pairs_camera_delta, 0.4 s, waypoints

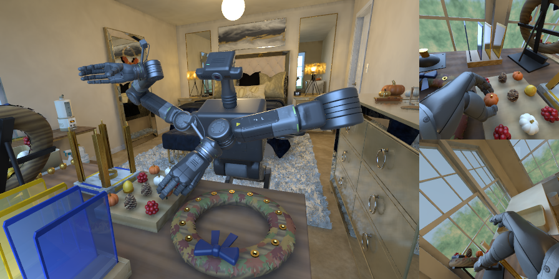R -388 -228 714, -32 44 -84, -95 -19 26, 96, tips 15 -12 123, 21 106 124, 4 106 125, -13 107 122, -28 104 102. L -122 140 597, -57 70 43, 35 -27 90, 29, tips 16 -24 124, 23 -68 125, 6 -68 125, -10 -40 61, -21 -39 55. Base. Camera 357, -4 -96 -27

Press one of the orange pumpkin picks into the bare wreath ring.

R: position x=+0 y=+0 z=+0 rotation rx=+0.0 ry=+0.0 rz=+0.1 | L: position x=+23 y=-51 z=-41 rotation rx=-0.2 ry=-4.2 rz=-1.3 grip=-16 thumb thumb_x=+0 thumb_y=-9 thumb_z=-2 index index_x=-1 index_y=+5 index_z=-1 middle middle_x=+0 middle_y=+5 middle_z=-2 ring ring_x=+0 ring_y=+0 ring_z=-3 little little_x=+0 little_y=+0 little_z=-2 | base forward=+0 left=+0 turn_left=+0.0
